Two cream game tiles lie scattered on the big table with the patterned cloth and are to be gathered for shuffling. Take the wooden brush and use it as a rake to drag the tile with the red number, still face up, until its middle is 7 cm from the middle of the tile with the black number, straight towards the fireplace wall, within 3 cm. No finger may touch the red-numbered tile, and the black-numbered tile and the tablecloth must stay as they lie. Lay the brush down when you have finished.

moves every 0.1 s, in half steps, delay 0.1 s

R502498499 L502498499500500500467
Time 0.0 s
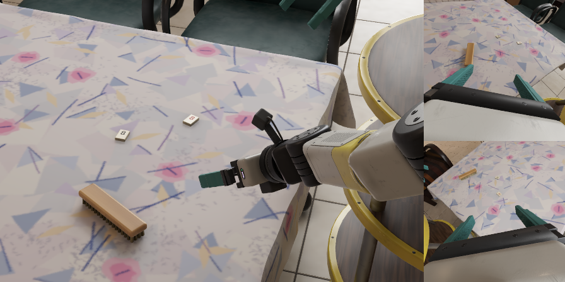C536 R555691641436568463452502588110e614562642 L512703504457564564585505552110e564605395

L487502505499498498500
L462506511497496497500
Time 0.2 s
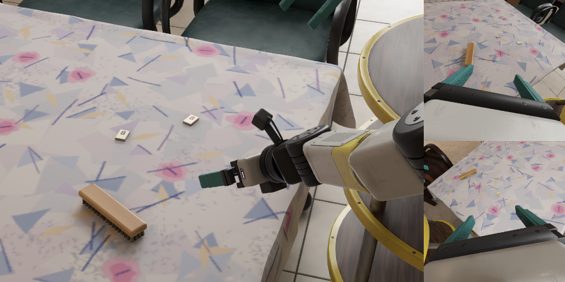C536 R555691641436568463452502588110e614562642 L512703504457564563585505552110e564604395

L434514519493494492500
L414520521490490489500
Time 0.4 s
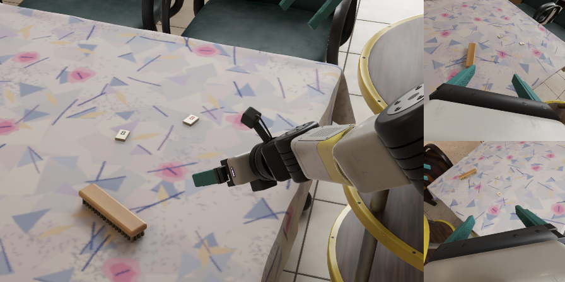C536 R555691641436568463452502588110e614562642 L506704506457566562584504554089e560604398

L404526523487488488500
L402530521487488488500
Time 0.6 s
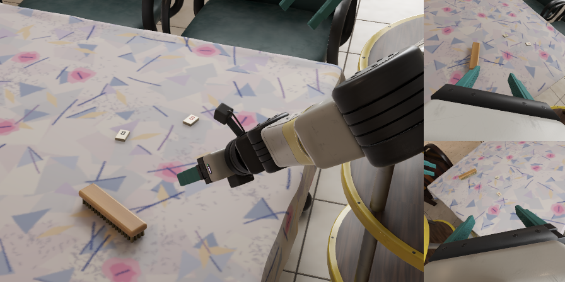C536 R555691641436568463452503588110e614562642 L496707508458571557582503557077e549600406

L402534521485486486500
L404538523485486486500
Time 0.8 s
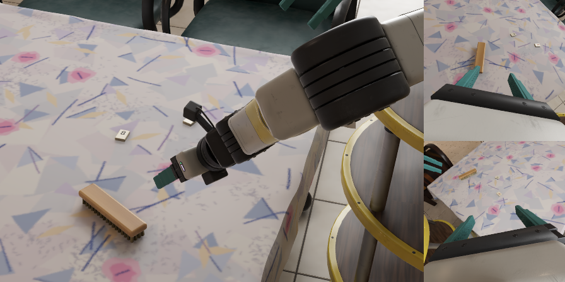C536 R555691641436568463452502588110e614562642 L485711511459575552579501561077e538597416

L409544525487486488500
L416552525487488488500
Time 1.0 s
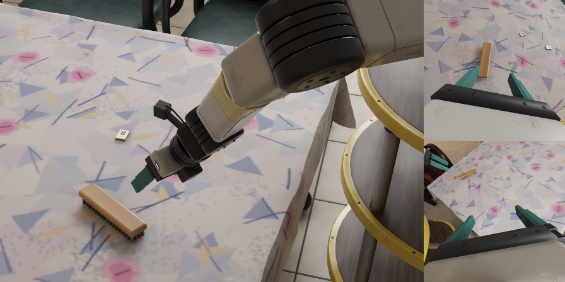C536 R555691641436568463452502588110e614562642 L474716514461580546576500565077e529594430

L435550525489490491500
L459540521492494496500
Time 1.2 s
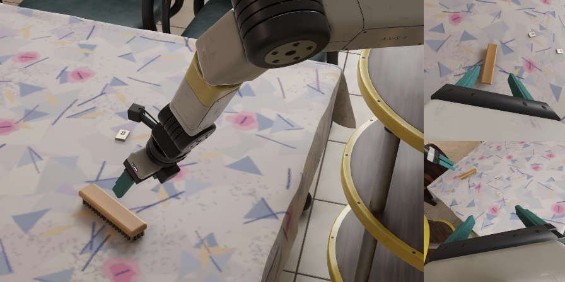C536 R555691641436568463452502588110e614562642 L465722517463584541574500568077e521593443

R501498497 L481528511
L492514503497498499500
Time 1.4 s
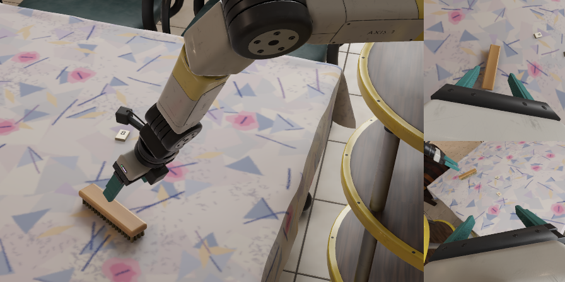C536 R555691641436568463452503588110e614562642 L461726519464585538572500569077e518595452

hold
L500500500500500500500
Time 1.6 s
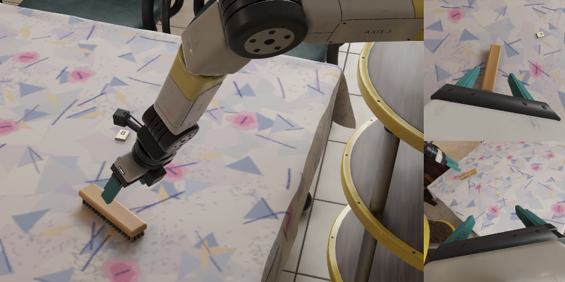C536 R555691641436568463452503588110e614562642 L460727519464585537572500569077e517596455

hold
L502498499
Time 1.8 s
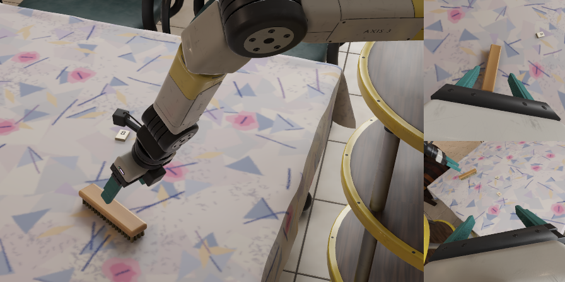C536 R555691641436568463452503588110e614562642 L460727519464585537572500569077e517596455

hold
L497510499
L493528498
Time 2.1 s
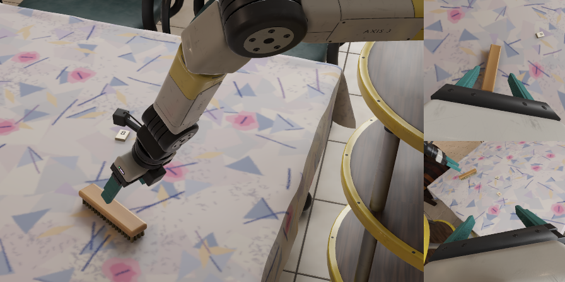C536 R555691641436568463452503588110e614562642 L460727519464585537572500569077e517596455

L493546498
L494560500500498500500
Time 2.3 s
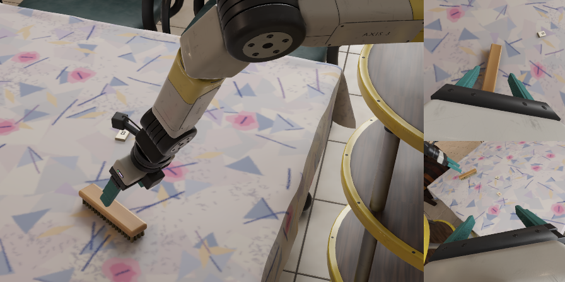C536 R555691641436568463452503588110e614562642 L459730519464585537572500569077e516599456

L496562499
L497554499
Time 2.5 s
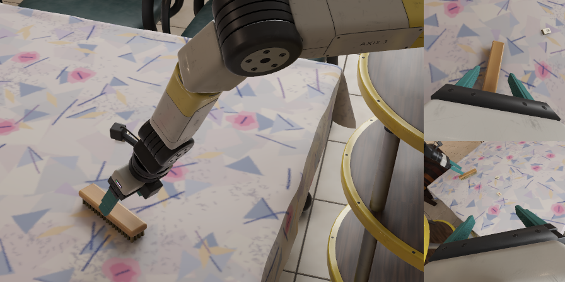C536 R555691641436568463452503588110e614562642 L458737520464586537572500570077e516606457

L499540498
L502528499501500502460
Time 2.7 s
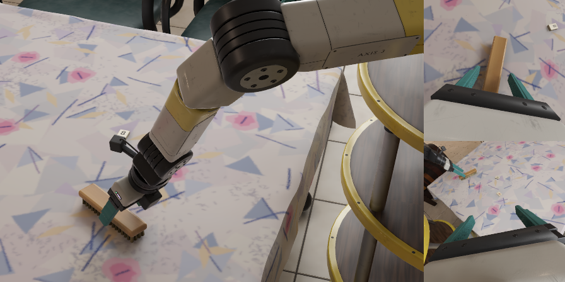C536 R555691641436568463452503588110e614562642 L458743519464586537572500570077e516612457

L500516500500500500460
L499506503500500500460
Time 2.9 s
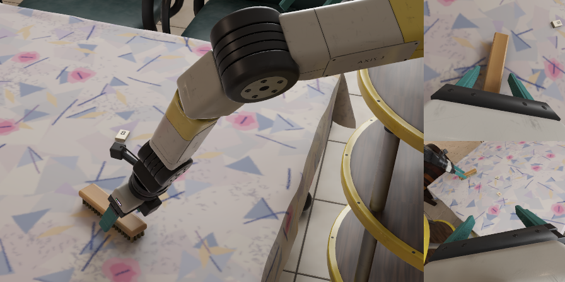C536 R555691641436568463452503588110e614562642 L458747520464585537572500570077e516616457

hold
L500498500500500500460
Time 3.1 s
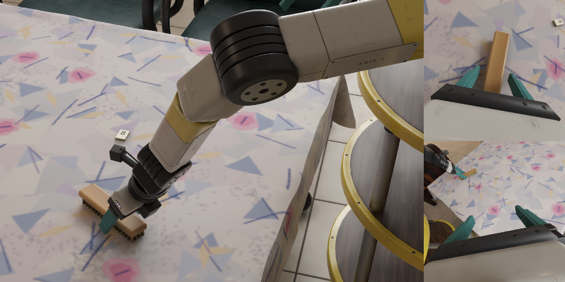C536 R555691641436568463452503588110e614562642 L458748520464586537572500570075e516616458

L500498500500500500460
L500498500500500500490
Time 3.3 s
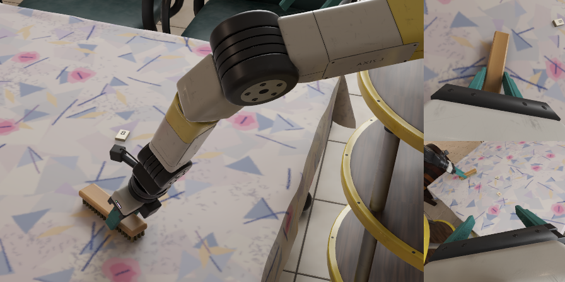C536 R555691641436568463452503588110e614562642 L458748520464586537572500570043e516616458

L501498497500500500490
L501498497501500502490
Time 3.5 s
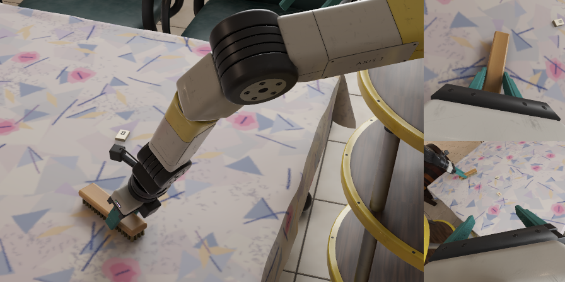C536 R555691641436568463452503588110e614562642 L458748520464586537572500570043e516616458

hold
hold
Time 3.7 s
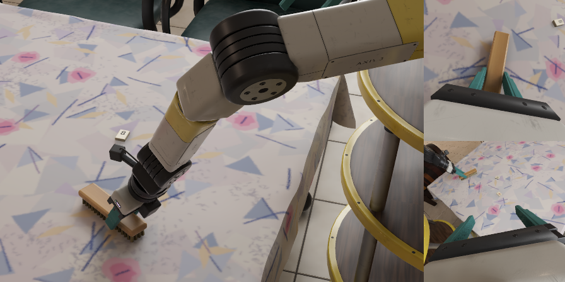C536 R555691641436568463452503588110e614562642 L458748520464586537572500570043e516617458

L502498499500500500500
hold
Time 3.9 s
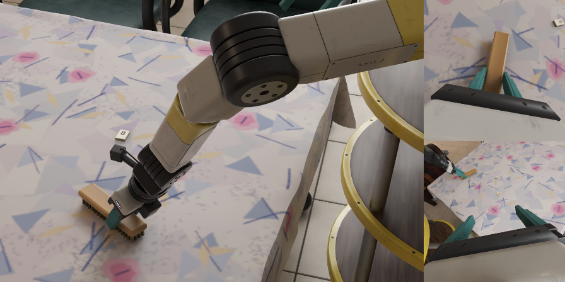C536 R555691641436568463452503588110e614562642 L458748520464585537572500570043e516617457

L503494501
L508474510
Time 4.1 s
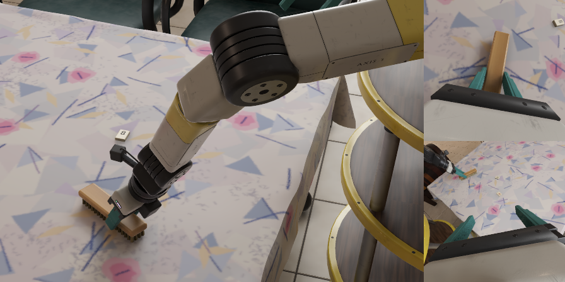C536 R555691641436568463452503588110e614562642 L458748520464586537572500570043e516617458

L514456523
L528450545
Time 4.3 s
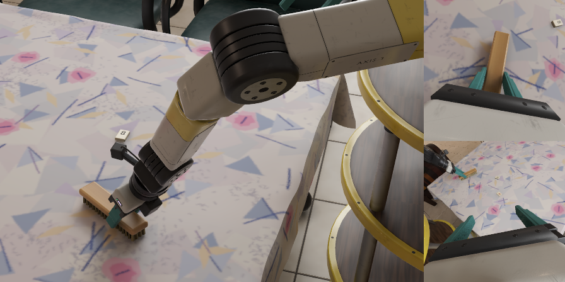C536 R555691641436568463452503588110e614562642 L458746521464585537572500570043e516615458

L545454567e492456537
L553464579500502500500
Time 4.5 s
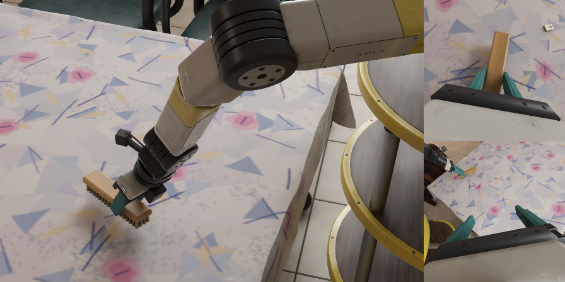C536 R555691641436568463452503588110e614562642 L461740526463585537571500570043e515610459

L553472585
L556480587
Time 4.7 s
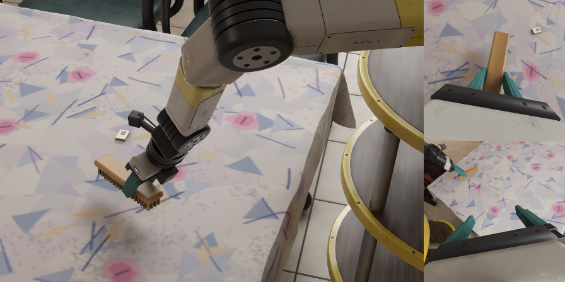C536 R555691641436568463452503588110e614562642 L467736534464585537572501570043e514606464

L556486588500502500500
L556490588
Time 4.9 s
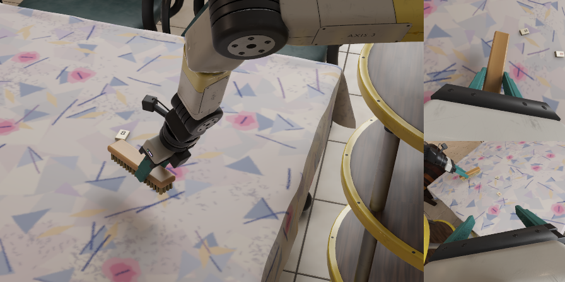C536 R555691641436568463452503588110e614562642 L473734544464586537572500569043e513604469

L556492588502502499500
L558496588
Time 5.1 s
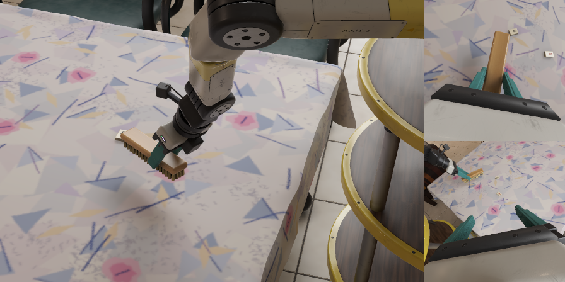C536 R555691641436568463452503588110e614562642 L479733554464586537572501569043e513605476

L558498588500502500500
L558500588500502500500
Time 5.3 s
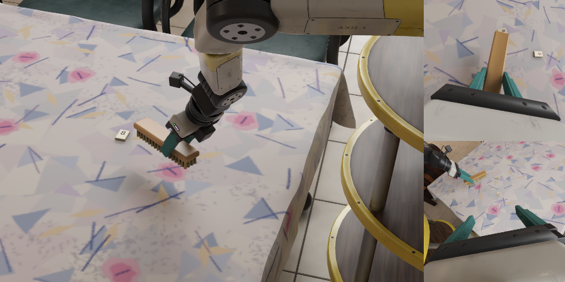C536 R555691641436568463452503588110e614562642 L485733564465585538573500568043e512606482

L556500588
L556502587501502502500
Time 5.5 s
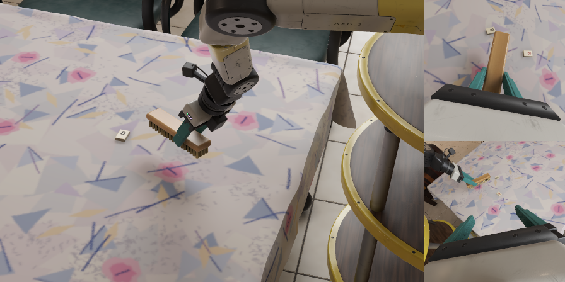C536 R555691641436568463452503588110e614562642 L492733574465586538573500568043e513608491

L556506587
L556508588502502499500
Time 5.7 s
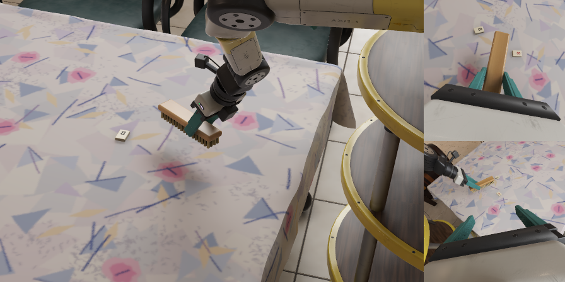C536 R555691641436568463452503588110e614562642 L498733584465586538574500567043e514610499

L556508587
L554512583e529522583
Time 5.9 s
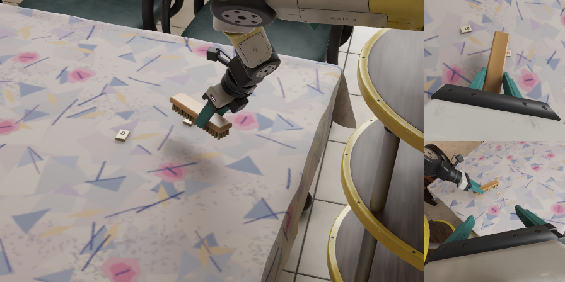C536 R555691641436568463452503588110e614562642 L504735594465586538574500567043e516613508

L550514578501502502500e532522580
L539512558e527524558
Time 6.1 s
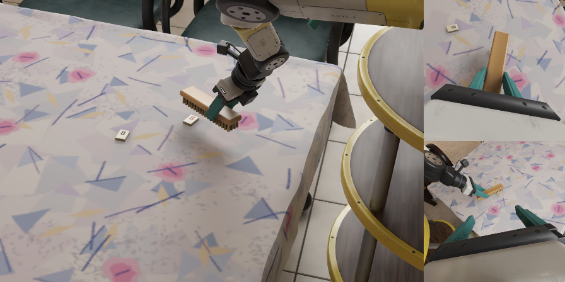C536 R555691641436568463452503588110e614562642 L510736603466586539574500567043e519615517

L528510539
L514506521
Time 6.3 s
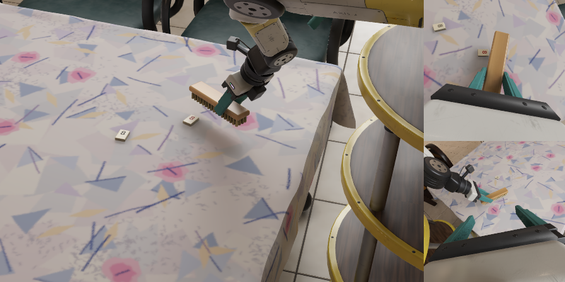C536 R555691641436568463452503588110e614562642 L514738610465585539575501566043e522618524

L506502506
L503498501
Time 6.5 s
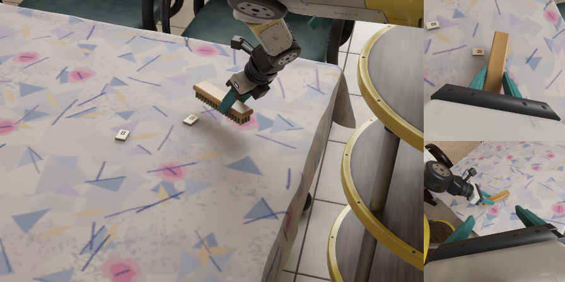C536 R555691641436568463452503588110e614561642 L516739613465585539575500566043e523619526

hold
hold
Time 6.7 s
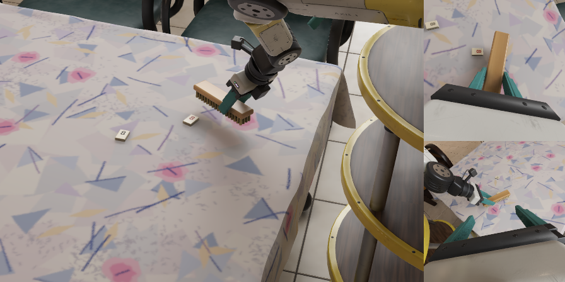C536 R555691641436568463452503588110e614561642 L516739613465585539575500566043e523619526

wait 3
L501494496
hold
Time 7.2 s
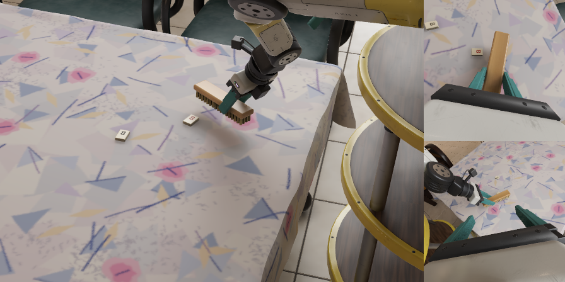C536 R555691641436568463452503588110e614562642 L516739614465585539575500566043e524619526

hold
L499500498
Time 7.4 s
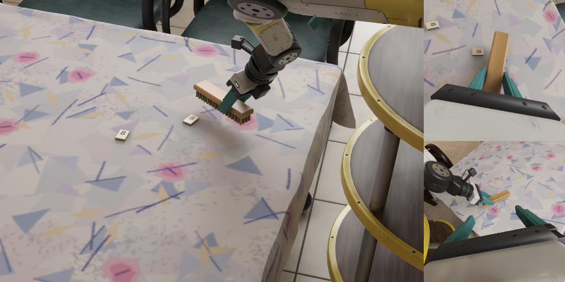C536 R555691641436568463452503588110e614562642 L516739613465585539575500566043e523619526

L492516494
L483534489
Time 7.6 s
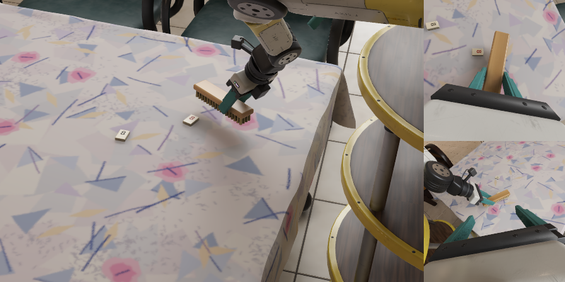C536 R555691641436568463452503588110e614562642 L516739613465585539575500566043e523619526

L481534483
L481524481
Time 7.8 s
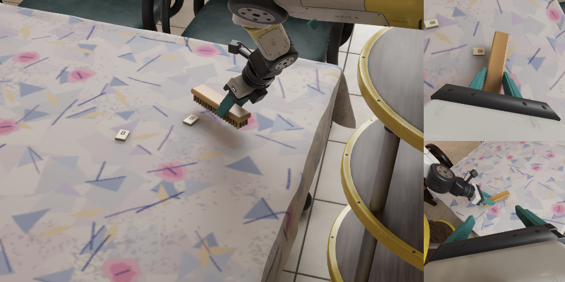C536 R555691641436568463452503588110e614562642 L514743612465585539575500566043e523622526

L478512480
L478502478
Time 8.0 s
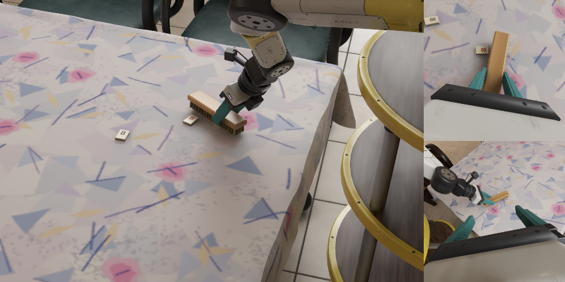C536 R555691641436568463452503588110e614562642 L512746610465585539575500566043e523624524

L474498475
L471498470
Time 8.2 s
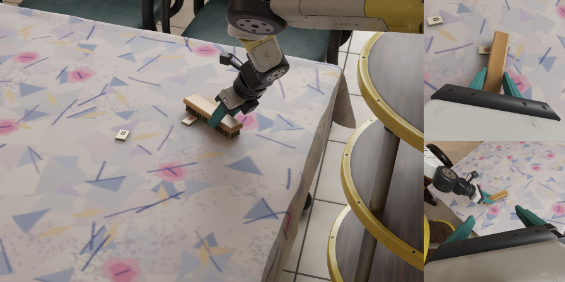C536 R555691641436568463452503588110e614562642 L509747608465585539575500566043e522624522

L462498463
L452496453
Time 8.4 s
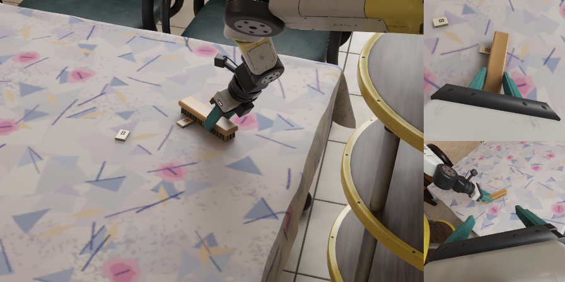C536 R555691641436568463452503588110e614562642 L506747605465585539575500566043e521624519

L446496447
L442498444
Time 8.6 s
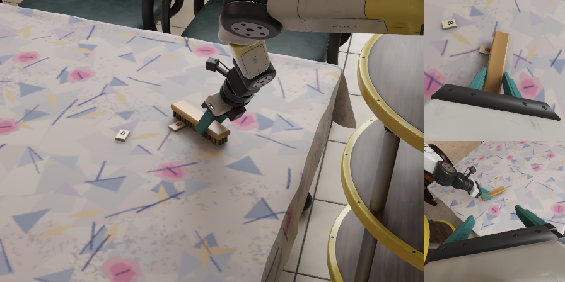C536 R555691641436568463452503588110e614562642 L501747600465585539575500566043e519623515

L446498449
L455498456
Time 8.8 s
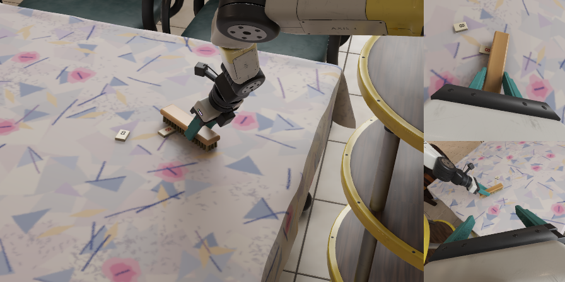C536 R555691641436568463452503588110e614562642 L494747594465585539575500566043e517622510

L467498467
L476498474
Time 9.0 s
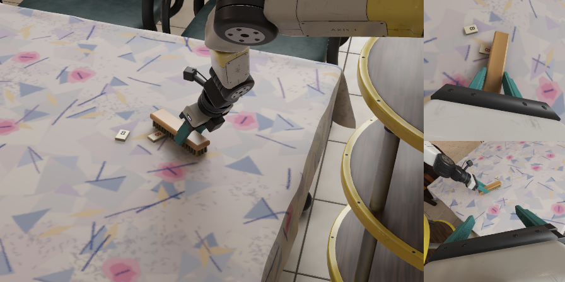C536 R555691641436568463452503588110e614562642 L489747590465585539575500566043e516621506

L487496486
hold
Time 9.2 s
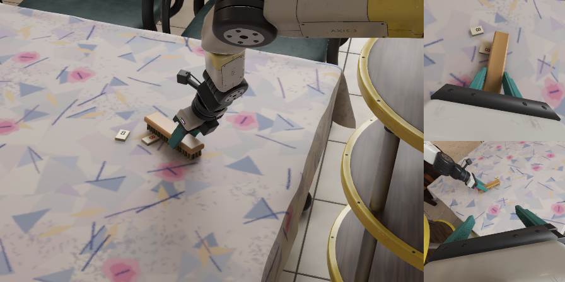C536 R555691641436568463452503588110e614562642 L486747587465585539575500566043e516620504

hold
hold
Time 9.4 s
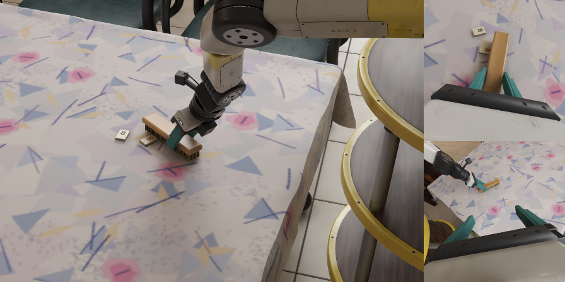C536 R555691641436568463452503588110e614562642 L486746586465585539575500566043e516620504

hold
hold
L502498499
hold
L502498499
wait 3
L515494512
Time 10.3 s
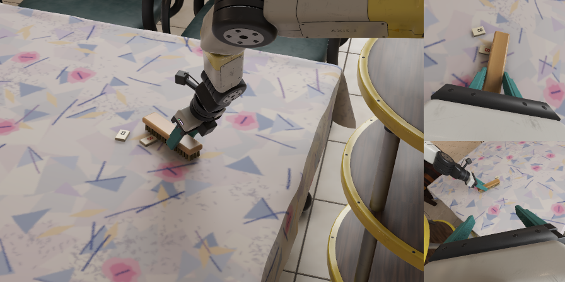C536 R555691641436568463452503588110e614562642 L486747587465585539575500566043e516620504

L528492524
L536494530
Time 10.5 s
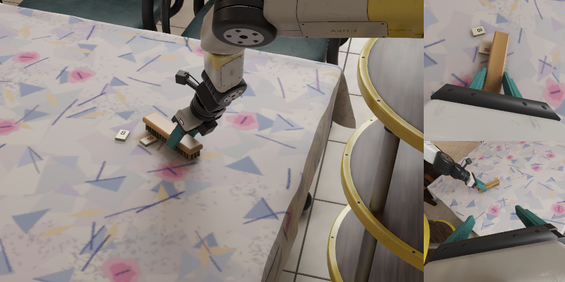C536 R555691641436568463452503588110e614562642 L487746588465585539575500566043e516620505

L535498528
L528502520
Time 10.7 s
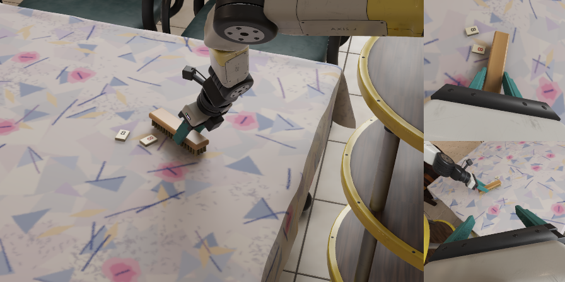C536 R555691641436568463452503588110e614562642 L490746591465585539575500566043e516620507

L519508512500500500534
L511508507
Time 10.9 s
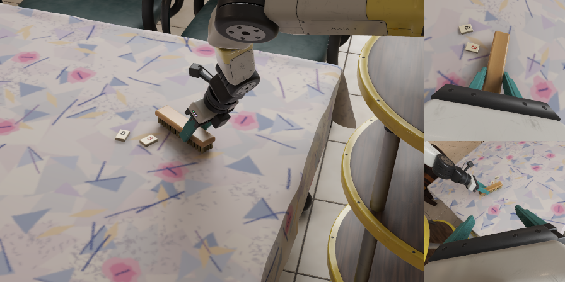C536 R555691641436568463452503588110e614562642 L494746594465585539575500566043e517621509

hold
L502498499
